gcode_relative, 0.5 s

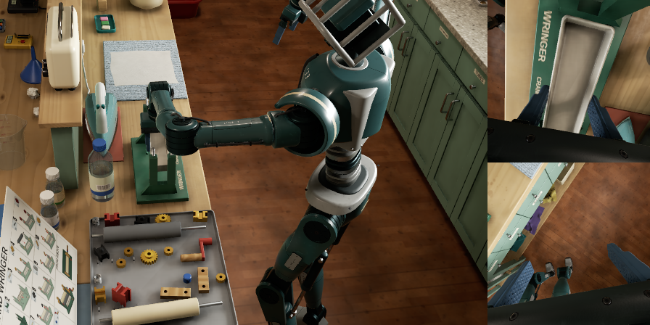R 357 -288 1193, 26 1 -96, 0 -100 -1, 110. L 505 226 968, 0 -1 -100, 76 65 -1, 55. Base. Camera -415 1521 2286, 33 -68 -65, -86 -50 9

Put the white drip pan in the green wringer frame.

T2 G91 G1 X4.5 Y-2.7 Z-23.6 A0.0 B0.0 C0.0 S50.0
